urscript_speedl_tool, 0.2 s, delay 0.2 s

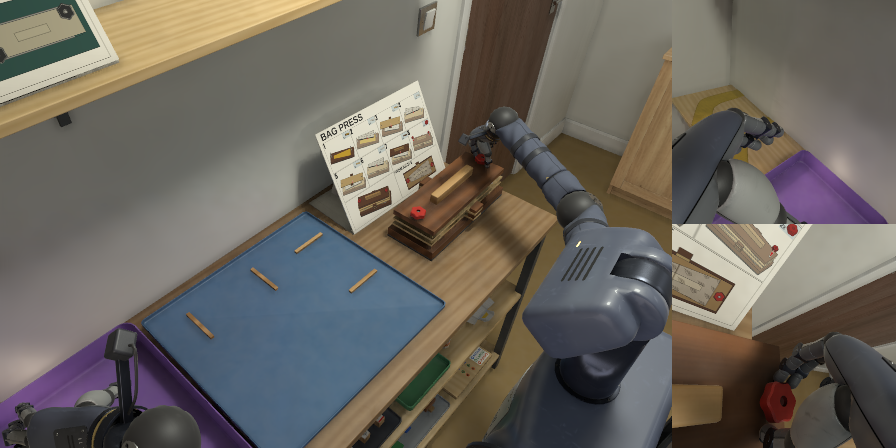R 423 909 1255, 24 97 6, -27 0 96, 43, tips 15 17 124, 23 73 125, 6 76 125, -10 40 66, -21 39 59. L -335 608 330, -32 65 69, 93 7 36, 96, tips 15 12 123, 21 -106 124, 4 -106 125, -13 -107 122, -28 -104 102. Camera 1029, -1 68 73, 100 1 0

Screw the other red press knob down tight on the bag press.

speedl(in_tool([0.005, 0.002, -0.003, 0.09, 0.33, 0.60]), a=5) # right
rq_move(137) # right
set_thumb([0.000, 0.000, 0.000]) # right
set_index([0.000, 0.000, 0.000]) # right
set_middle([0.000, 0.000, 0.000]) # right
set_ring([0.000, 0.000, 0.000]) # right
set_little([0.000, 0.000, 0.000]) # right
speedl(in_tool([0.001, 0.000, 0.001, 0.00, 0.00, 0.00]), a=5) # left
rq_move(0) # left
set_thumb([0.000, 0.000, 0.000]) # left
set_index([0.000, 0.000, 0.000]) # left
set_middle([0.000, 0.000, 0.000]) # left
set_ring([0.000, 0.000, 0.000]) # left
set_little([0.000, 0.000, 0.000]) # left
